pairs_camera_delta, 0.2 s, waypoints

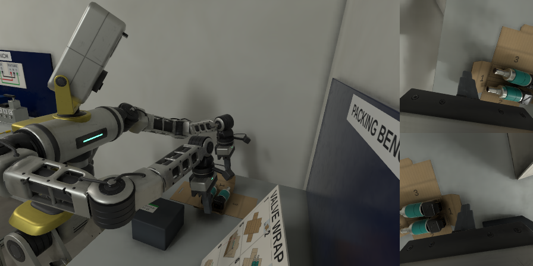R 25 238 731, 11 96 26, -35 29 -89, 0. L 118 159 974, 11 95 28, -34 30 -89, 0. Base. Camera 1382, 5 -94 -33

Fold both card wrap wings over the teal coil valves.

R: position x=+6 y=-18 z=+10 rotation rx=+0.3 ry=+0.0 rz=-0.2 | L: position x=-5 y=-9 z=-19 rotation rx=-0.5 ry=-0.1 rz=+0.3 | base forward=+0 left=+0 turn_left=+0.0
